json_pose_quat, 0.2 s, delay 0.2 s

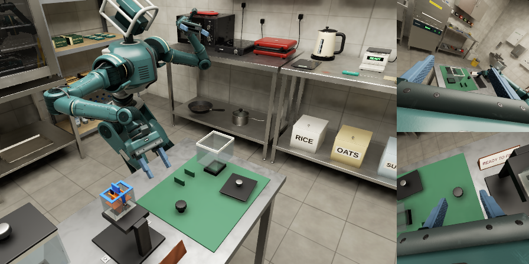R 483 -586 179, 61 -24 -76, -36 -93 1, 66. L 353 120 497, 69 -72 -7, -67 -68 30, 110. Base. Camera 868 -1193 738, -32 80 -51, 93 36 -2
{"right": {"position": [0.483, -0.586, 0.179], "rotation": [0.069, 0.922, -0.172, 0.341], "gripper": 0.066}, "left": {"position": [0.353, 0.120, 0.497], "rotation": [0.359, 0.709, -0.181, 0.580], "gripper": 0.110}, "base": [0.000, 0.000, 0.000]}

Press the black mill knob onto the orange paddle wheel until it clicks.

{"right": {"position": [0.511, -0.563, 0.093], "rotation": [0.074, 0.917, -0.185, 0.345]}, "left": {"position": [0.354, 0.120, 0.497]}}
